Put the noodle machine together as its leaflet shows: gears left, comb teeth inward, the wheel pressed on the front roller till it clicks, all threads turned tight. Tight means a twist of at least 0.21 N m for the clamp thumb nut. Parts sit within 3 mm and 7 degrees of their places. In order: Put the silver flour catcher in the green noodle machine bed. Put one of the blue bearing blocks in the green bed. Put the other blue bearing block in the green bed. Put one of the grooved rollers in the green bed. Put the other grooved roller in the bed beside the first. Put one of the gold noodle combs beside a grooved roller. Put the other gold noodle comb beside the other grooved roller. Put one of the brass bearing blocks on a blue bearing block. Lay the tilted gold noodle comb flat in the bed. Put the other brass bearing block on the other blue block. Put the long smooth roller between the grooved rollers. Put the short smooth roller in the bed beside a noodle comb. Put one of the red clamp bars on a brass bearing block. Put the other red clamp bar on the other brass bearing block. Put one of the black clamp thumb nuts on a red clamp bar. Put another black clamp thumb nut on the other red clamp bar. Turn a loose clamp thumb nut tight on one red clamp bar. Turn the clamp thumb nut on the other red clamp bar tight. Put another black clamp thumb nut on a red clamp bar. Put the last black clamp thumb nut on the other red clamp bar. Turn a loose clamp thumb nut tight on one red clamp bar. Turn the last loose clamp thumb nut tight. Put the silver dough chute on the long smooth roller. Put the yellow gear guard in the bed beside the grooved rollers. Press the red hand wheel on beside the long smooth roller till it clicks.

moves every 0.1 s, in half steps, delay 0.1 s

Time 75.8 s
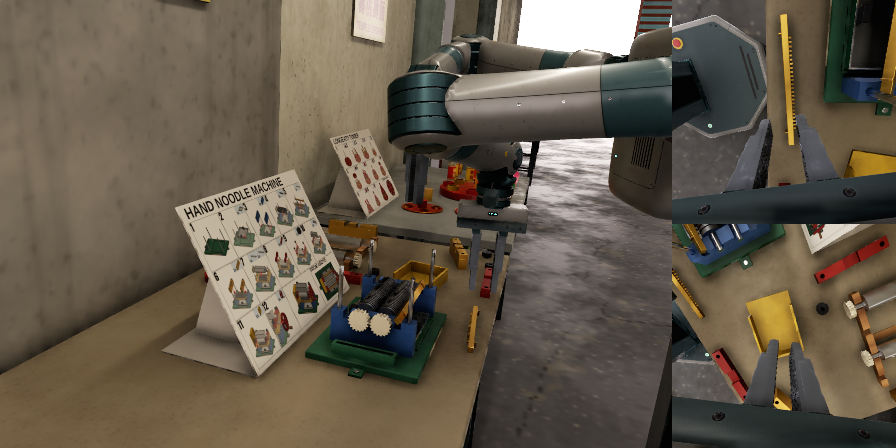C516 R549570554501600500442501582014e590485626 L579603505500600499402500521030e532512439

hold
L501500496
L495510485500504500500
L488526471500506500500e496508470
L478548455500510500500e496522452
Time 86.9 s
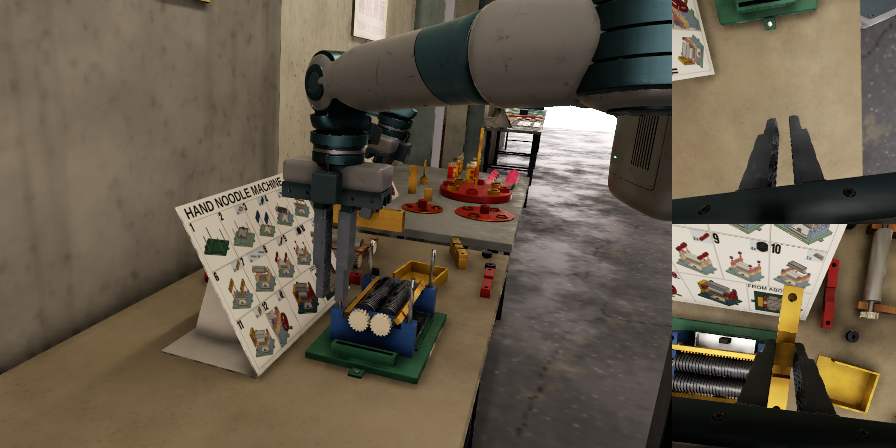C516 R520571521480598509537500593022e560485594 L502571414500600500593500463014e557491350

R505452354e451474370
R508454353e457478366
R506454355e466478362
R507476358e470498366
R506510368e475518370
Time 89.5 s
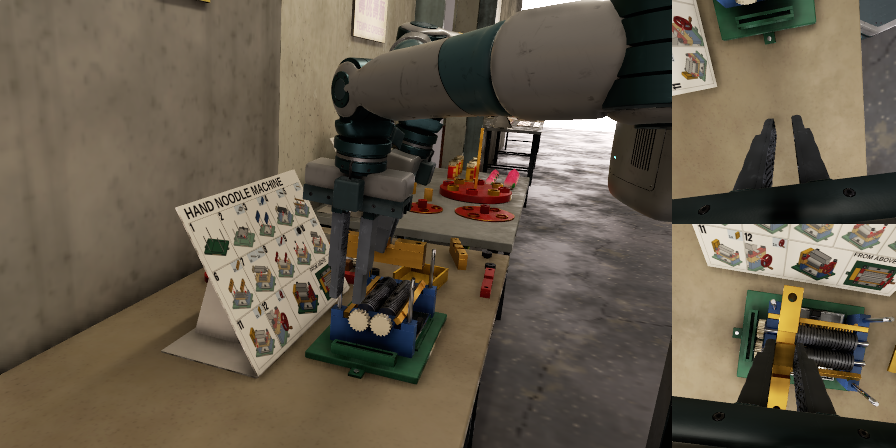C516 R523573476479597508537500593022e546486553 L509573418495600508592508462020e562494344

R546490609 L614522561537512521500e576538436
R545498604 L612524560537512521500e578534443
R541504599 L610522563537512521500
R538508591 L602524569537512521500
R534508580e529504570 L587524577537510521500
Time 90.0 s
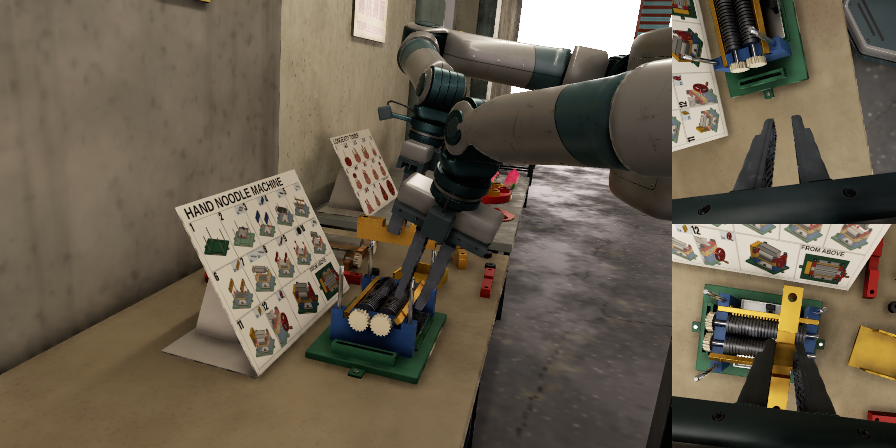C516 R533572499479597508537501593022e552484576 L532578431480592534585534460020e579501331

R524504552e520500547 L563526583536510520500
Re510498522 L542528589532510517500
L524528589528510516500
R502492501 L512528590527508515500e476580527
L506526587524508515500e484594528
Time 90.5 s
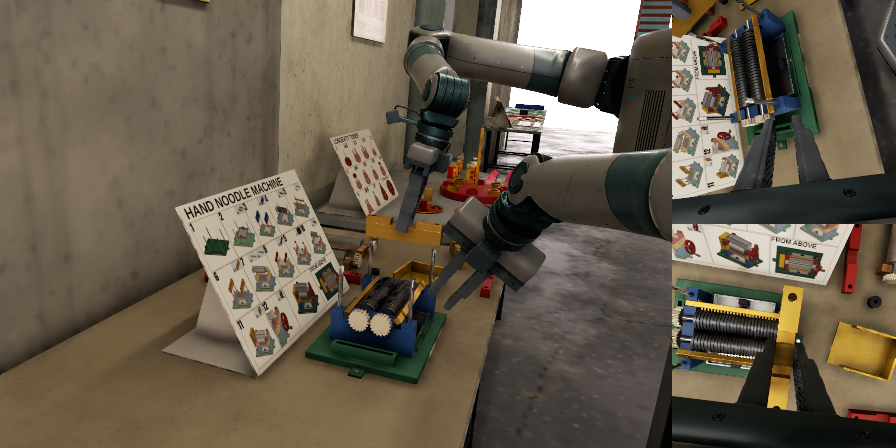C516 R537574509479598508537500593022e556485585 L545584448471577557576555465020e582513329

L505526586524508515500e494606532
L503524585522506514500e501614535
L500526582522506514500e509616539
L496526575518504513500e509610542
R503492500 L491528566513502509500e507596543
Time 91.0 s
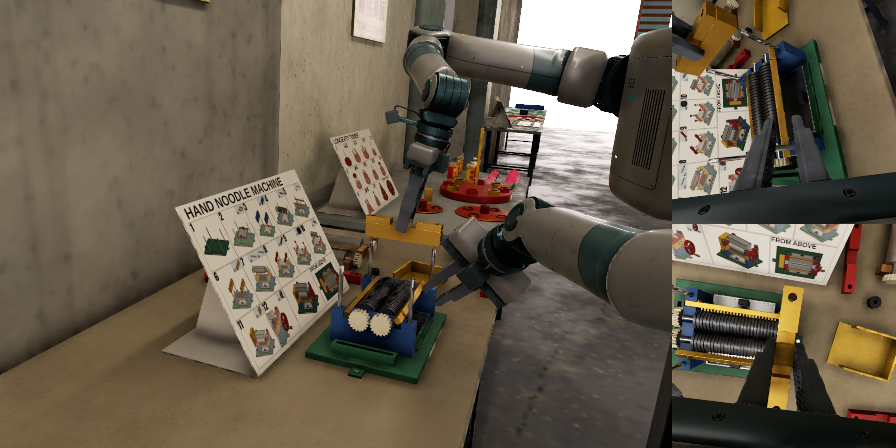C516 R537574510479598508537500593022e556485585 L546590467468562571568568471020e581535336

L487530555e502582544
L485528545e502568541
L491520529e501546530
hold
hold
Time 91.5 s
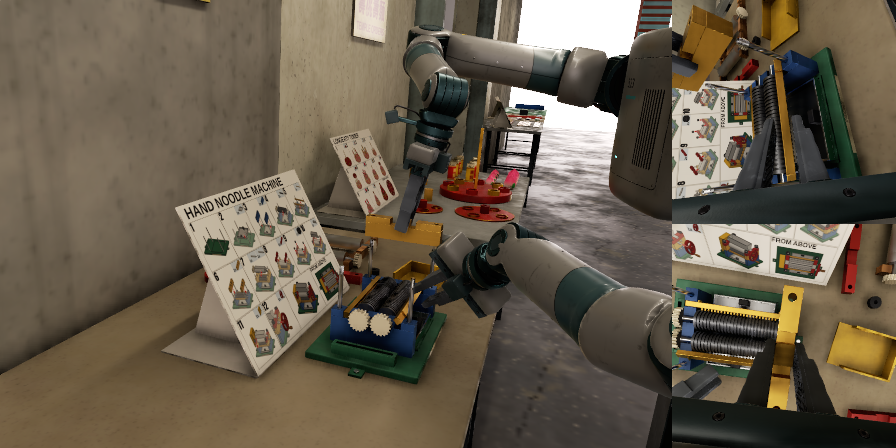C516 R537574509479598508537500593022e555485585 L543596479466557575565572475020e582552345

hold
hold
hold
L497508513e495516515
L490516523498500499500e495532527
L488522529e495540533
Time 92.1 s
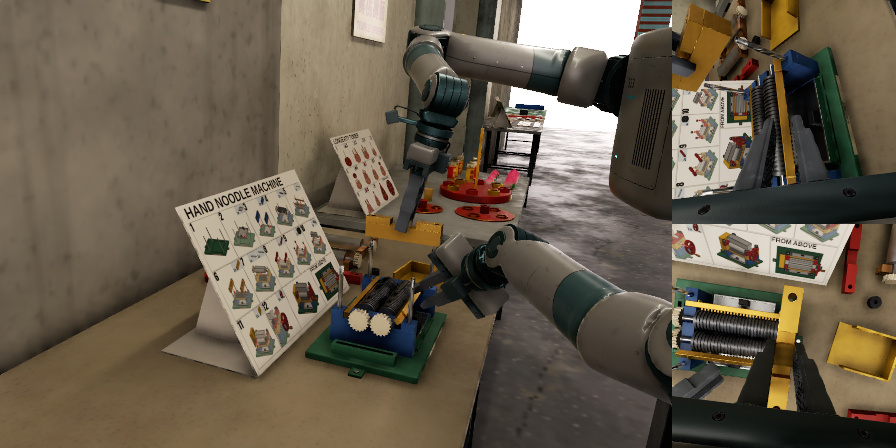C516 R537574509479598508537500593022e555485585 L543597479466557575565572475020e582554346

L489518528e497536531
L494512519e497524521
L499504510e498512511
Le499504504
hold
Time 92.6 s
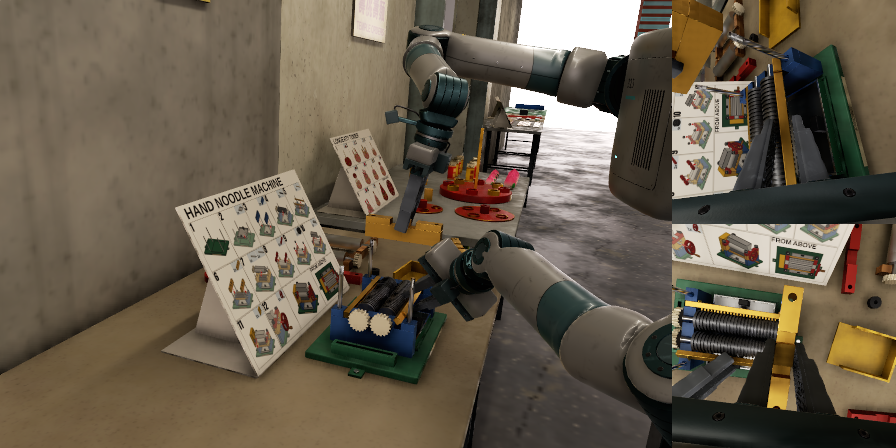C516 R537574509479598508537500593022e555485585 L540601484467557575565571474020e582560351

hold
L502498501499500502480
hold
hold
hold
